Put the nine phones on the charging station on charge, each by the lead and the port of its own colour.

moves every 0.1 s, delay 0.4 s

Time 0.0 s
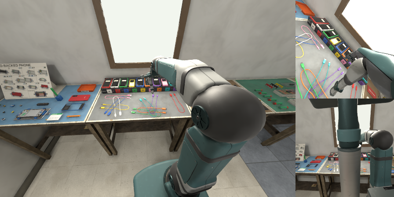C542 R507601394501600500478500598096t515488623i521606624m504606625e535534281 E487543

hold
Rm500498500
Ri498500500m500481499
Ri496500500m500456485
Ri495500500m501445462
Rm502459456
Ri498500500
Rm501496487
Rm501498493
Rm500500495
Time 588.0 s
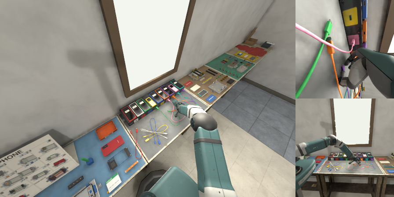C550 R581707404551579534450496586009t516530606i518564608m506544574e563601301 E552550

R500508499t501498500i501495500
R501510498t501496500i501495500
R501512498
R501513497i501495501
Rt501499501i500500501
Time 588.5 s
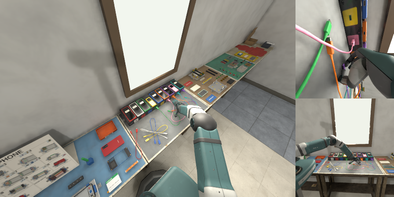C550 R581707405551578535450495586004t517532606i518559608m506544574e563602302 E552550

R501514496t501502500i500498499m500500499
R501515496t501504499i500496498m500500497
Rt501505499i501495498
Rm500500497
Rm500500497
Rm500500497
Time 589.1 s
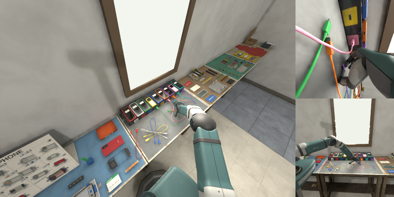C550 R581707405551578535450494586005t517532605i518558607m506544574e563603302 E552550

R501514496
Ri501494499m500500497
hold
Rt502506498i502490497m500500497
R501515496t503513494i503484493m500501498
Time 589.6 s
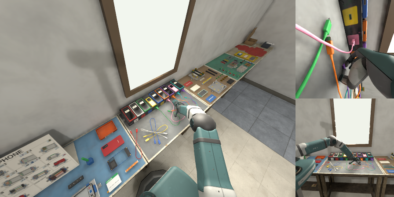C550 R581707405551578535450494586002t516535604i518559606m506544567e563603302 E552550

Rt503515492i503482491m500501498
Rt503516491i503481490m500501498
Ri504481490
hold
Rm500500499
R500502500499500500500
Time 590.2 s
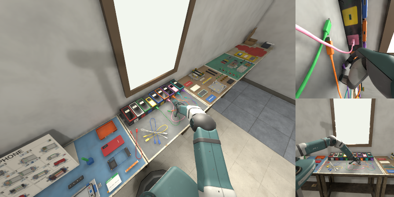C550 R581707406551578535450494587002t517535605i519558606m506545564e563603302 E552550

R500503498498499499500
R502503496496501501500
R504500494493505506500
R505498495492509510500
R506497497492511512500
R505496497493513513500t503514491i503485490
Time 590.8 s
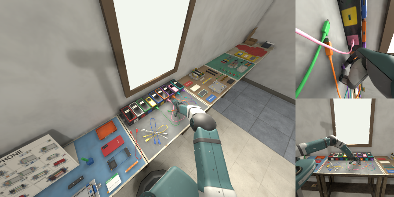C550 R581706405551579534450495586002t516534606i518557608m506545563e563602301 E552550

R505496497494513513500t502510493i502489493m500501499
R505496497495514513500t501507495i501492495
R505497497496514512500i502492495
R504497497497515512500m500499500
R504497498497515512500
